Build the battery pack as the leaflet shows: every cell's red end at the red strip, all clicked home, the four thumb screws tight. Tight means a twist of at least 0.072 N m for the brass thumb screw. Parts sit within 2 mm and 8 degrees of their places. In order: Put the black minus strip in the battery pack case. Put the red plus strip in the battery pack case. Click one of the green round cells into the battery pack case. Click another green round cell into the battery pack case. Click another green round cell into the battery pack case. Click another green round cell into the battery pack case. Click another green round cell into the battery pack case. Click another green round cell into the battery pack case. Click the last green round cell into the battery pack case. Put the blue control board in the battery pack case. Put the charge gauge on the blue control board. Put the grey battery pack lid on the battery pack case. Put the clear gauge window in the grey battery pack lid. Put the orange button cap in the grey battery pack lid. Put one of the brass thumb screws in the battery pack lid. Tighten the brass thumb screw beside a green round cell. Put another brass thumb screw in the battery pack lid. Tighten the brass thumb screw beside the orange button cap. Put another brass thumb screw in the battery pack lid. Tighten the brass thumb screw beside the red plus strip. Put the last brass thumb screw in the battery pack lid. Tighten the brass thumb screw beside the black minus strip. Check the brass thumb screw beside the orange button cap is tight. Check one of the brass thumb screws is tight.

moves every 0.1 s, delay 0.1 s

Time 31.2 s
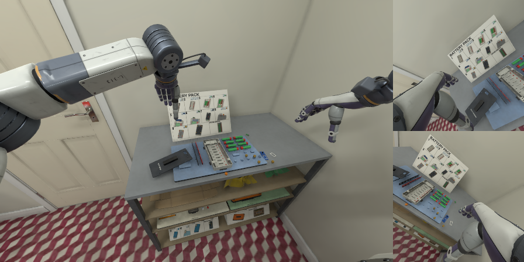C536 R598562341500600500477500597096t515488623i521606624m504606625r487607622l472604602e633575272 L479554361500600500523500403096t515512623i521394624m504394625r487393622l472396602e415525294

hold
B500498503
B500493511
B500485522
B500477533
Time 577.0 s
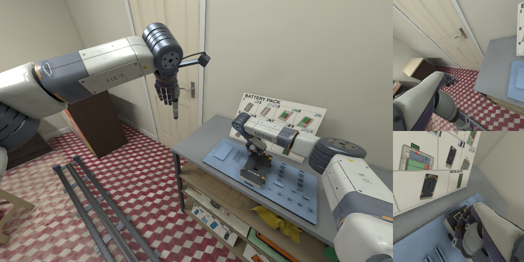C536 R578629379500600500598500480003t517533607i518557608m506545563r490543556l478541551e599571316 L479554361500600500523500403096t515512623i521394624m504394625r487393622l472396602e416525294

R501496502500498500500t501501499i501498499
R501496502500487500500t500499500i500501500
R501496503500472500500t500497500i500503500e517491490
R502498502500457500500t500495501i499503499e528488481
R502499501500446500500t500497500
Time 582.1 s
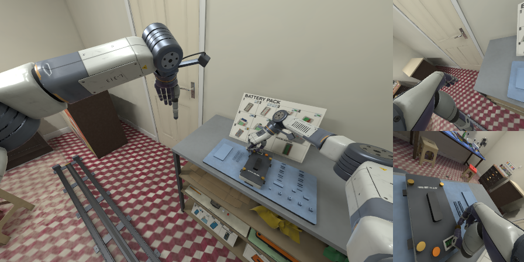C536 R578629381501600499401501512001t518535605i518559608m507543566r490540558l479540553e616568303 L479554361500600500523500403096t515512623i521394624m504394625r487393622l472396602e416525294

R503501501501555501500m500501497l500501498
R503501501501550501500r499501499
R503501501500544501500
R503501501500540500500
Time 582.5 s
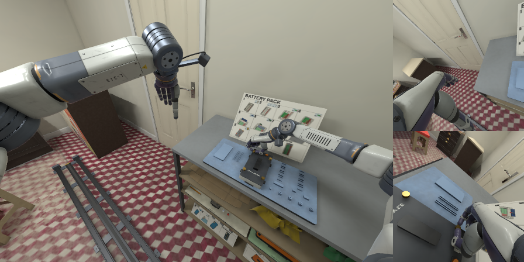C536 R579628380500600500430500571002t518534605i518559608m507544563r490541557l478541551e626564291 L479553361500600500523500403096t515512623i521394624m504394625r487393622l472396602e416525294

R503501501500538500500m500501499r500502499
R502501501501538500500
R502501500501538500500
R503501500500540500500
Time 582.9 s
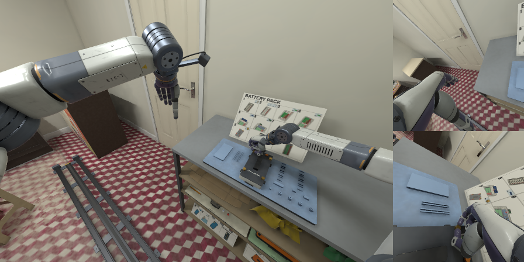C536 R579628380500600500473500596002t518534605i518559608m506545562r490543556l478541551e628563288 L479554361500600500523500403096t515512623i521394624m504394625r487393622l472396602e416525294

R503501500500545500500
R503501500500549500500
R502501500500553500500e483506525
R502501500500558500500
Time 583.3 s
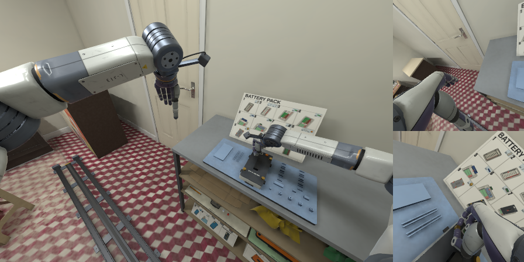C536 R579629380499600500544500590002t519534606i518558608m506545562r490543556l478541551e624565294 L479554361500600500523500403096t515512623i521394624m504394625r487393622l472396602e416525294

R502501500500560500500e470508537
R501502500500561500500t499504498i501496497
R501502500499561500500t499503498i501497498m500499502r500499501l500500501e461510538
R501502500499560500500
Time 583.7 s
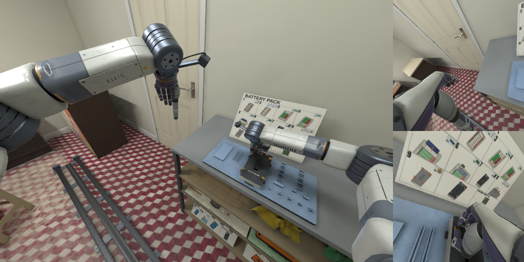C536 R579628380499600501592500539003t517533606i519557607m506545563r490543556l478541551e612569308 L479554361500600500523500403096t515512623i521394624m504394625r487393622l472396602e416525294

R501502500499553500500m500499503r500499502l501499502
R501503500499543500500e471507521
R501503500498526500500
R501502500499511500500
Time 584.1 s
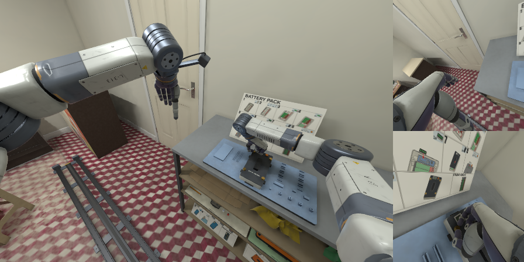C536 R579628379500600501598500482002t516533606i519557607m506544566r490542558l479540553e601571316 L479554361500600500523500403096t515512623i521394624m504394625r487393622l472396602e416525294

hold
Rt502504498m500500501r500500501l500500501
R502502501499500501500
hold
